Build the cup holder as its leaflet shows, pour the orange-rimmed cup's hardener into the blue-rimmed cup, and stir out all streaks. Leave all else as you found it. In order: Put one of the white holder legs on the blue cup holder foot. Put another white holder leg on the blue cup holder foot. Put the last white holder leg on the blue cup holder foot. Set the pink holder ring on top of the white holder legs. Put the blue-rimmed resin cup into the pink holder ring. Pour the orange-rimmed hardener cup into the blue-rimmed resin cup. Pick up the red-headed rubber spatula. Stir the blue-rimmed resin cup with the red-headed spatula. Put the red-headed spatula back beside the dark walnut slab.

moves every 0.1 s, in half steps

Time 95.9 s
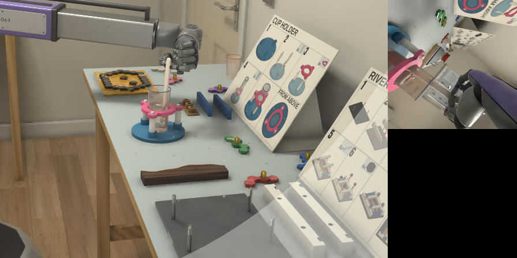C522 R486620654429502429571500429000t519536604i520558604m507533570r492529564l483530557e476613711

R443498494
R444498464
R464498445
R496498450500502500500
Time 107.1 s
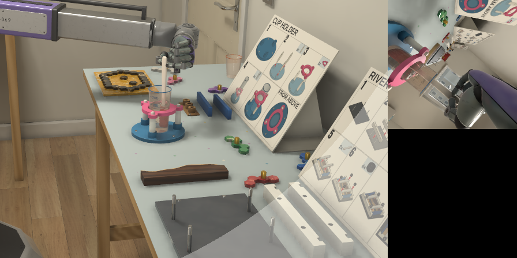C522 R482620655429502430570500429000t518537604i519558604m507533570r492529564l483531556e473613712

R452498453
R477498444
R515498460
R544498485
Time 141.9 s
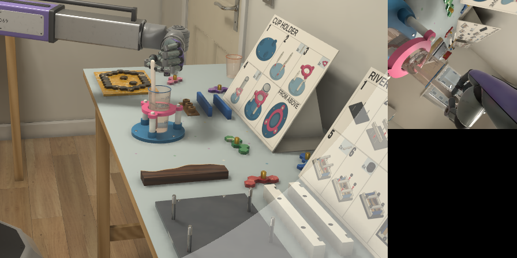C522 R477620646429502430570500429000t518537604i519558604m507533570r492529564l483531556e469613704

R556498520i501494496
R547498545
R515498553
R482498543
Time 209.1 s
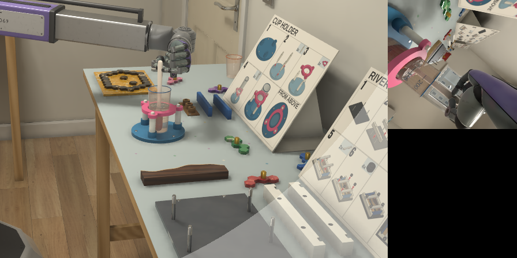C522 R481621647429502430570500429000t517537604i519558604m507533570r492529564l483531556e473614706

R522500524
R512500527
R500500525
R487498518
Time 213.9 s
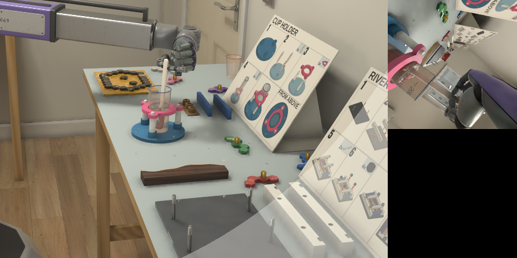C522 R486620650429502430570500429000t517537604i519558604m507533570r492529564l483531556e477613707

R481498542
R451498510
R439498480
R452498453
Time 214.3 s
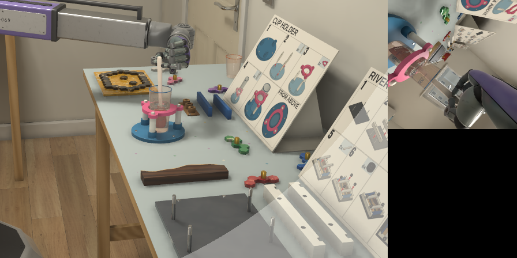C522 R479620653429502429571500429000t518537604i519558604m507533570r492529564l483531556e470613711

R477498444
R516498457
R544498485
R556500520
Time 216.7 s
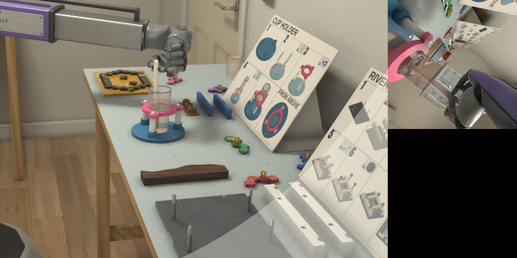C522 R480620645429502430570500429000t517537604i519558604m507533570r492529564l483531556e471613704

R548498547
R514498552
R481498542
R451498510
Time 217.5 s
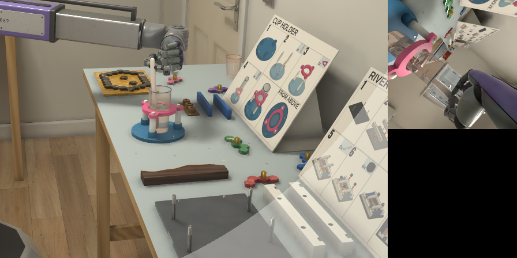C522 R476620649429502430570500429000t518537604i519558604m507533570r492529564l483531556e467613706

R544498485
R554498521
R545498546
R515498553
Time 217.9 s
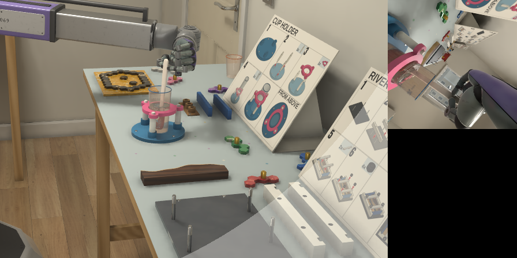C522 R485620648429502430570500429000t517537604i519558604m507533570r492529564l483531556e476613707

R482498543
R451498510
R439498480
R452498453t498502498i501494496
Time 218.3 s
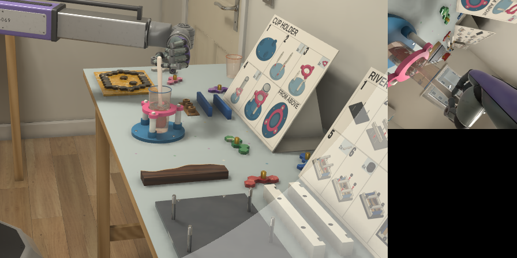C522 R481620654429502429571500429000t518537604i519558604m507533570r492529564l483531556e470613711

R479498443
R514500458
R544498485
R554498521
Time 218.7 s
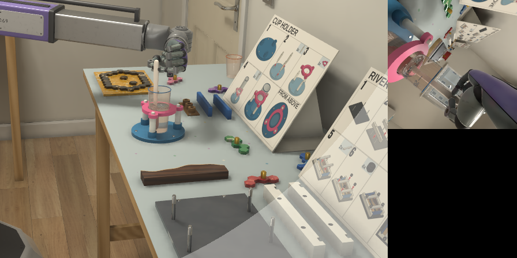C522 R480620645429502430570500429000t517536604i519558604m507533570r492529564l483531556e471613704

R547498545
R515498553
R482498543
R451498510
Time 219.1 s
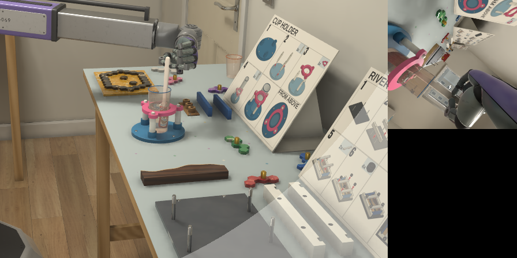C522 R485620654429502430570500429000t517536604i519558604m507533570r492529564l483531556e475614711

R439498480
R452498453
R477498444
R514498458
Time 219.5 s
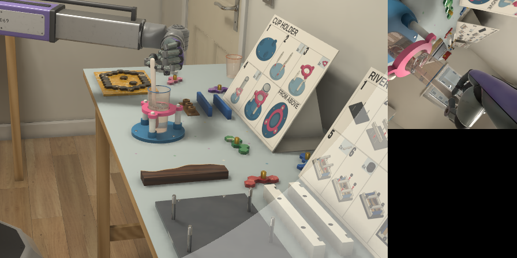C522 R476620648429502430570500429000t518536604i519558603m507533570r492529564l483531556e467613706

R543498484
R554498521
R547498545
R517498552
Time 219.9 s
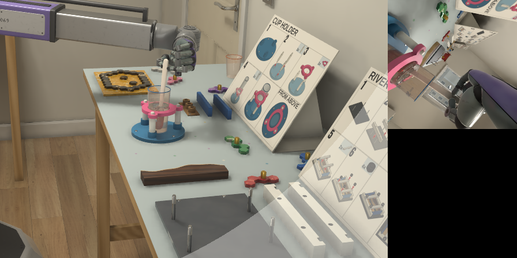C522 R486620650429502430570500429000t517536605i519558603m507533570r492529564l483531556e476613707

R482498543
R451498510
R439498480
R460498460
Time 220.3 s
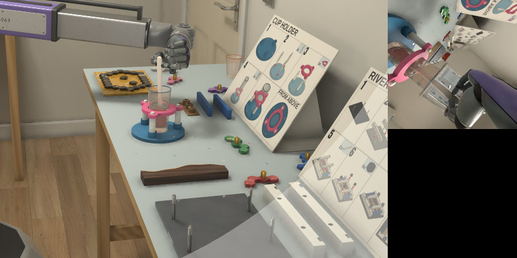C522 R479620653429502429571500429000t518536604i519558603m507533570r492529564l483531556e470613710

R489498458
R505498472
R502498487
hold
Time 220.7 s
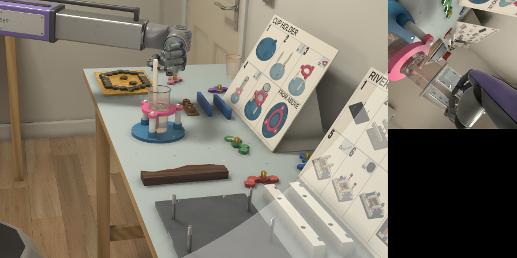C522 R478620647429502430570500429000t517536604i519558603m507533570r492529564l483531556e469613706

R497498499
hold
R505498497
R519498490
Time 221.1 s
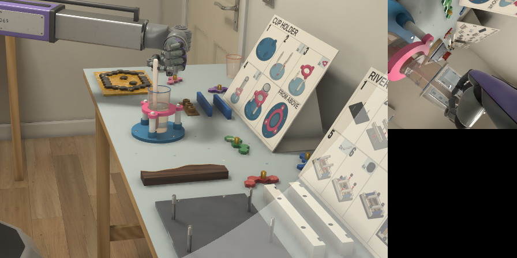C522 R478620647429502430570500429000t517536604i519558603m507533570r492529564l483531556e470613706

R534498495
R544498522t500503496i501495497
R534498546
R505498552
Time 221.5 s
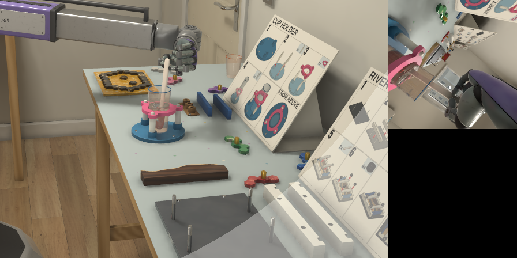C522 R486620651429502430570500429000t517537604i519558603m507533570r492529564l483531556e477613708

R470498532
R443498499
R442498468
R460498447
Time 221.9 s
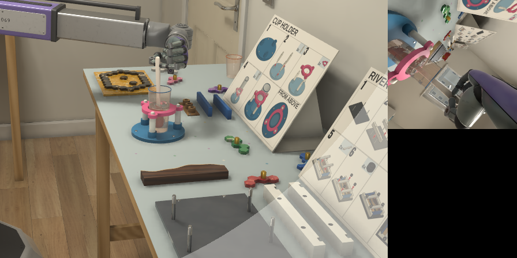C522 R478620652429502429571500429000t518537603i519558603m507533570r492529564l483531556e469613710

R492498447
R529498469
R550498500
R554498532
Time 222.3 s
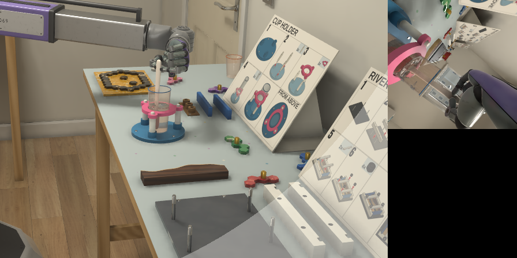C522 R480620645429502430570500429000t517537603i519558603m507533570r492529564l483531556e473613704

R536498551
R502498551
R469498530
R444498498
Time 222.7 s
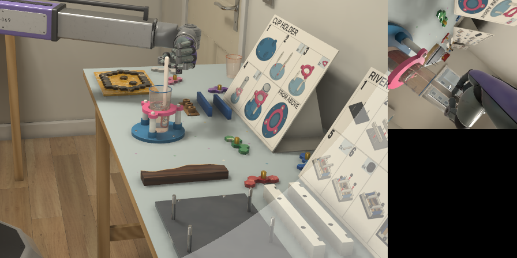C522 R485620654429502430570500429000t517537603i519558603m507533570r492529564l483531556e474613712

R442498468
R460498447
R492498447
R529498469
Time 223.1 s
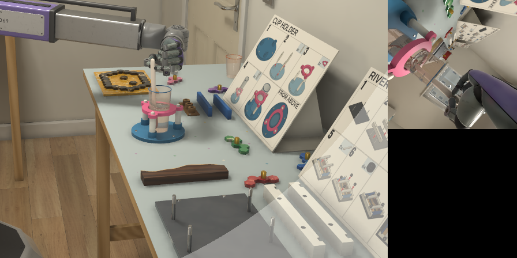C522 R477620647429502430570500429000t517537603i519558603m507533570r492529564l483531556e468613705

R550498500
R555498532t500502499i501494497
R535498549
R502498551
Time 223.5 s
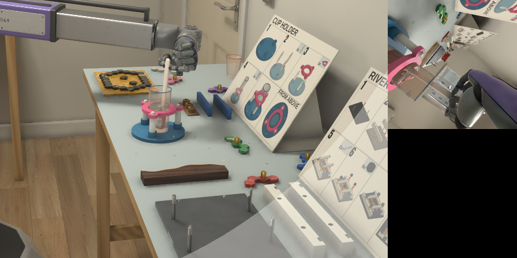C522 R486620649429502430570500429000t517537604i519558604m507533570r492529564l483531556e477613708

R468498533
R444498498
R442498468
R460498447
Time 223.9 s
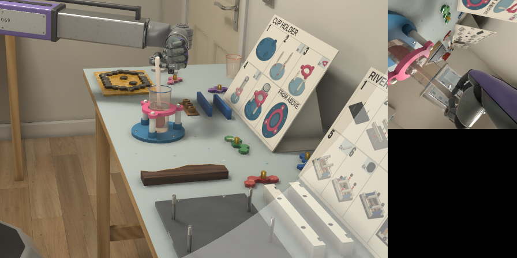C522 R478620652429502429571500429000t518537604i519558603m507533570r492529564l483531556e469613710

R492498447
R529498469
R550498500
R555498532
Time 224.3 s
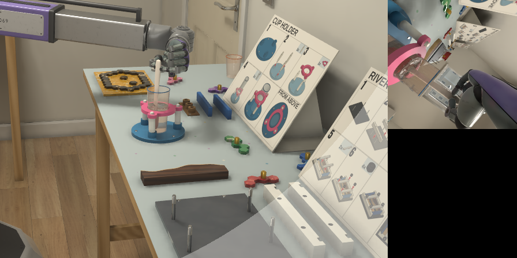C522 R480620645429502430570500429000t516536604i519558604m507533570r492529564l483531556e473613704

R535498549
R502498551
R467498531
R444498498
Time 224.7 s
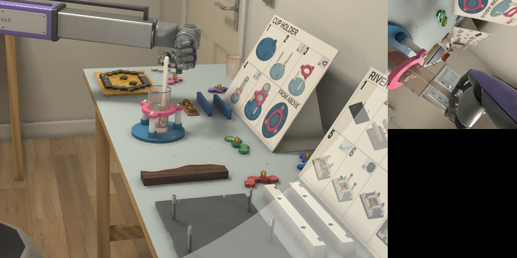C522 R484620654429502430570500429000t517536604i519558603m507533570r492529564l483531556e474613712

R442498468
R460498447
R492498447
R529498469t500503497
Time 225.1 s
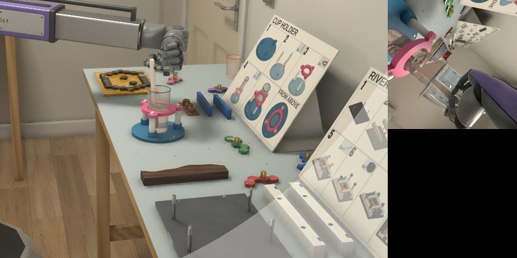C522 R477620647429502430570500429000t517536604i519557603m507533570r492529564l483531556e468613705

R550498500
R554498532
R535498549
R502498551
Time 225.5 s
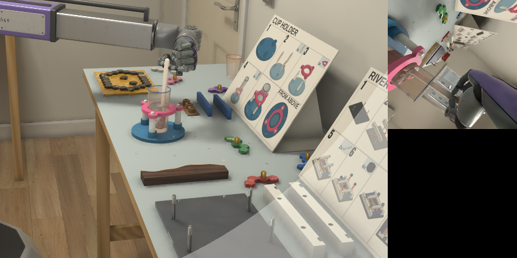C522 R486620651429502430570500429000t517536604i519558604m507533570r492529564l483531556e477613708

R470498532
R444498498
R442498468
R460498447
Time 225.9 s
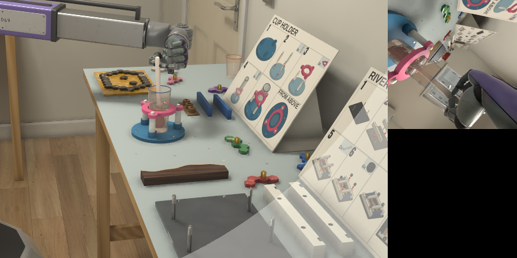C522 R479620653429502429571500429000t518537604i519558604m507533570r492529564l483531556e469613710

R492498447
R529498469
R550498500
R554498532
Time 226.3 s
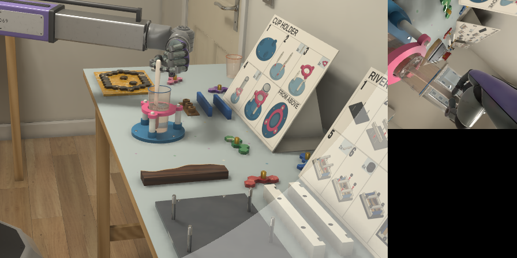C522 R482620646429502430570500429000t517537604i519558604m507533570r492529564l483531556e473613704

R535498549
R502498551
R470498532
R444498498
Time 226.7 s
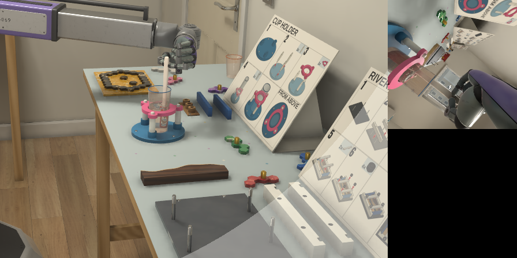C522 R485620654429502430570500429000t518537604i519558604m507533570r492529564l483531556e474613712

R442498468
R460498447
R492498447
R529498469
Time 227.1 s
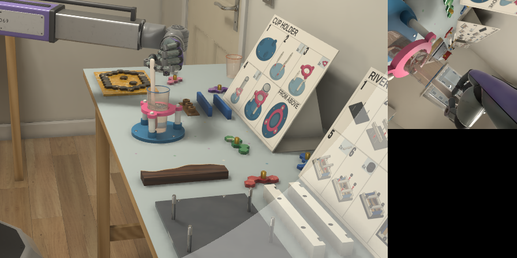C522 R477620647429502430570500429000t518537604i519558604m507533570r492529564l483531556e468613705

R550498500
R555498534
R536498551
R504498550
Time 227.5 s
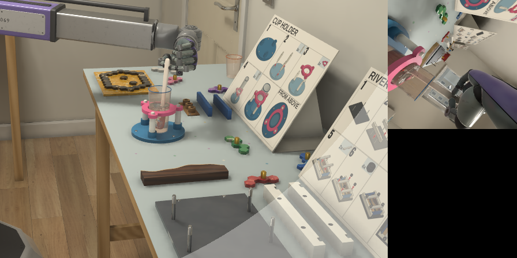C522 R486620651429502430570500429000t517537604i519558604m507533570r492529564l483531556e477613709

R469498530
R444498496
R442498468
R460498447
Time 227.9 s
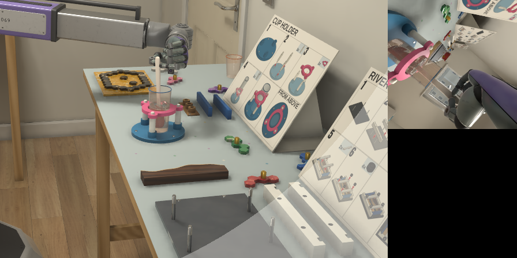C522 R478620652429502429571500429000t518537604i519558604m507533570r492529564l483531556e469613710

R493498449
R529498469
R549498499
R554498532
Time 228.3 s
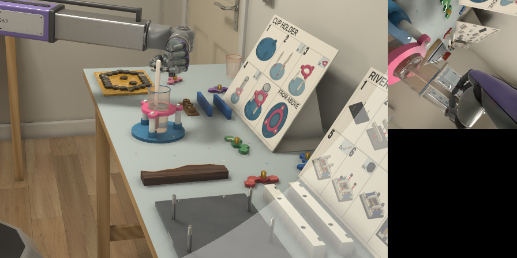C522 R482620646429502430570500429000t517537604i519558604m507533570r492529564l483531556e473613704

R536498551
R502498551
R469498530
R444498498
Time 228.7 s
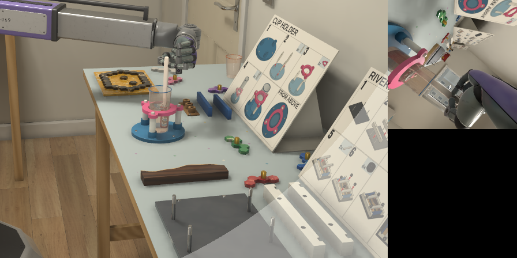C522 R485620654429502430570500429000t518537604i519558604m507533570r492529564l483531556e474613712

R446498472
R472498456
R495498462
R504500478
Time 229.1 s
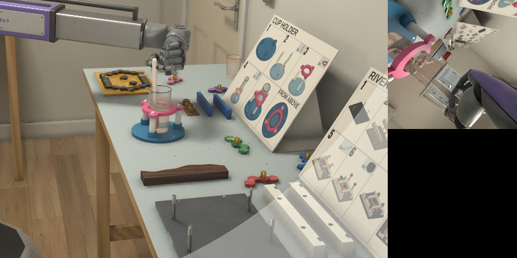C522 R478620648429502430570500429000t518537604i519558604m507533570r492529564l483531556e469613706

hold
R499498498
hold
hold
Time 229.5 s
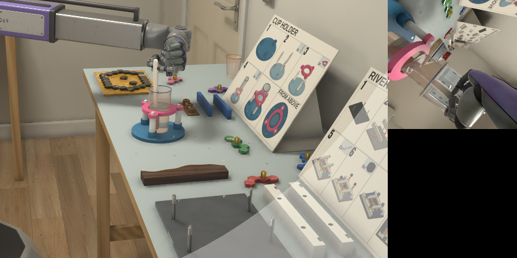C522 R478620647429502430570500429000t518537604i519558604m507533570r492529564l483531556e469613706

hold
hold
R503502494
R511504492
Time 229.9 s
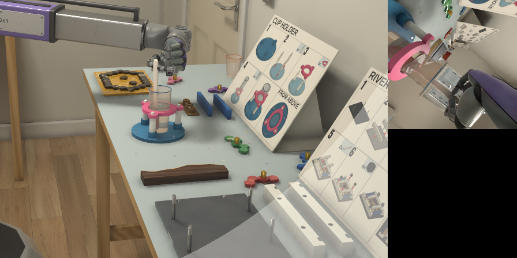C522 R478620647429502430570500429000t518537604i519558604m507533570r492529564l483531556e469614705

R521504498
R527500508
R527500520
R520500525
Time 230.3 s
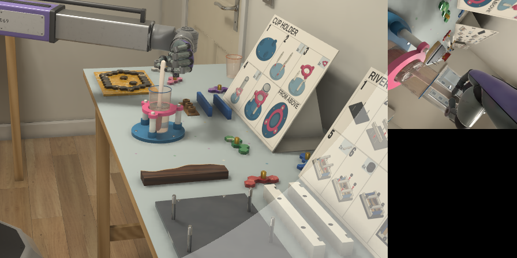C522 R483621648429502430570500429000t517537604i519558604m507533570r492529564l483531556e475614706

R511498528
R500498525
R487498518
R478498510
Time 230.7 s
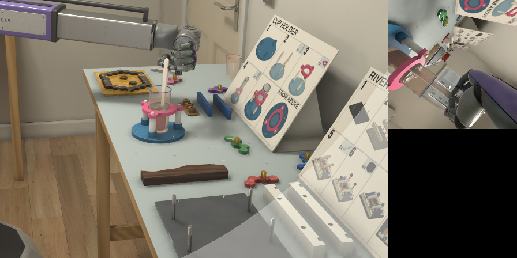C522 R485621653429502430570500429000t518537604i519558604m507533570r492529564l483531556e475614711

R470498498
R468498487
R470498478
R474500473
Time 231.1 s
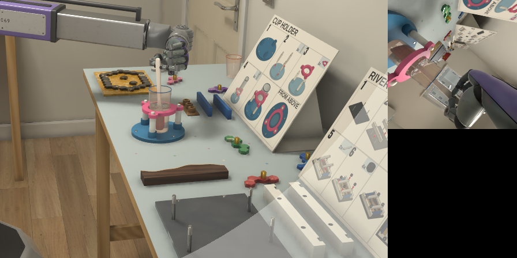C522 R479621652429502429571500429000t518537604i519558604m507533570r492529564l483531556e470614709

R484500470
R497500472
R509500479
R519498490
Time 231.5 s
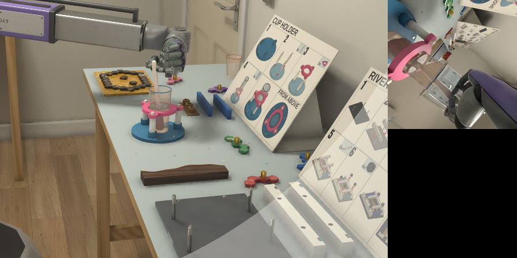C522 R478621647429502430570500429000t517537604i519558604m507533570r492529564l483531556e469614705

R526498502
R529498512
R527498520
R520498525
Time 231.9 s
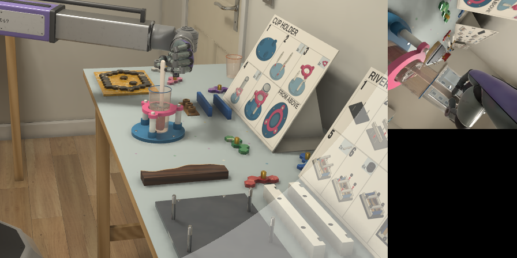C522 R484621648429502430570500429000t517537604i519558604m507533570r492529564l483531556e475614706

R510498527
R500498525
R487498518
R478498510
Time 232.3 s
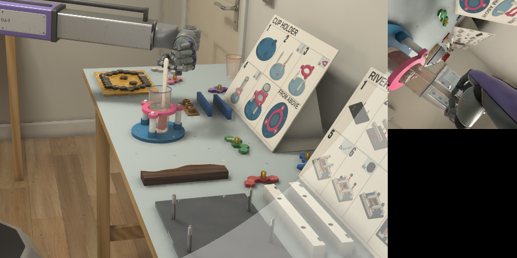C522 R485621653429502430570500429000t518537604i519558604m507533570r492529564l483531556e475614711

R470498498
R468500487
R470500478
R476500472
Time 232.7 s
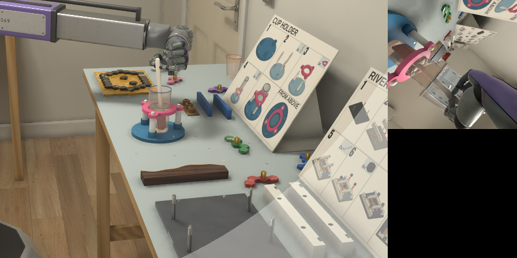C522 R479621652429502429571500429000t518537604i519558604m507533570r492529564l483531556e470614709

R484500470
R497498472
R509498479
R518498488
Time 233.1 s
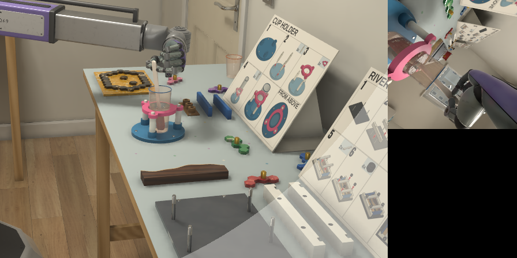C522 R478621647429502430570500429000t518537604i519558604m507533570r492529564l483531556e469614705

R525498500
R529500512
R527500522
R520500525
